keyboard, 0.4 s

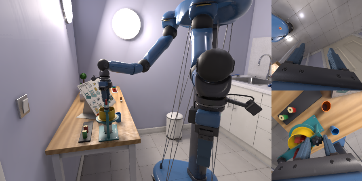R -204 317 1014, 1 100 0, 22 -1 98, 39. L 176 263 363, 0 100 0, -49 0 -87, 71. Base. Camera 526, -1 25 97, 100 2 0

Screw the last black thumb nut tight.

R> d1 x23
